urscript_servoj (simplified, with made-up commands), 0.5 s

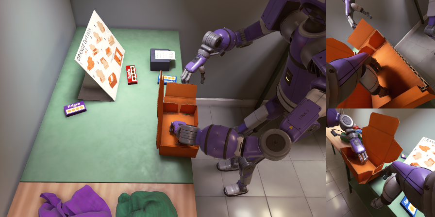R joints 26 39 -16 125 46 -71 22, 413 -130 918, -7 30 -95, 94 34 3, 75, tips 15 2 124, 21 93 125, 4 91 125, -13 92 121. L joints 73 34 -71 67 101 -55 -89, 536 118 818, 22 -5 -97, 16 99 -1, 60, tips 15 -10 125, 21 -84 125, 4 -85 125, -12 -85 122. Torso joints 479. Base. Camera 729 719 1773, -12 -63 -77, -99 12 6
right: servoj([0.4543, 0.6731, -0.2863, 2.1875, 0.8050, -1.2395, 0.3874])
right: rq_move(55)
right: set_thumb([0.015, 0.002, 0.124])
right: set_index([0.021, 0.093, 0.125])
right: set_middle([0.004, 0.091, 0.125])
right: set_ring([-0.013, 0.092, 0.121])
left: servoj([1.2814, 0.6000, -1.2387, 1.1623, 1.7703, -0.9643, -1.5577])
left: rq_move(96)
left: set_thumb([0.015, -0.010, 0.125])
left: set_index([0.021, -0.084, 0.125])
left: set_middle([0.004, -0.085, 0.125])
left: set_ring([-0.012, -0.085, 0.122])
set_torso([0.479])
set_base([0.000, 0.000, 0.0000])

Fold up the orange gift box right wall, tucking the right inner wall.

right: servoj([0.6307, 0.6925, -0.4180, 2.1212, 0.8809, -1.2212, 0.0771])
right: rq_move(76)
right: set_thumb([0.015, 0.005, 0.125])
right: set_index([0.021, 0.089, 0.125])
right: set_middle([0.004, 0.089, 0.125])
right: set_ring([-0.013, 0.090, 0.121])
left: servoj([1.2761, 0.5911, -1.2451, 1.1455, 1.7629, -0.9603, -1.5674])
left: rq_move(91)
left: set_thumb([0.016, -0.009, 0.124])
left: set_index([0.022, -0.086, 0.125])
set_base([0.000, 0.000, 0.0002])
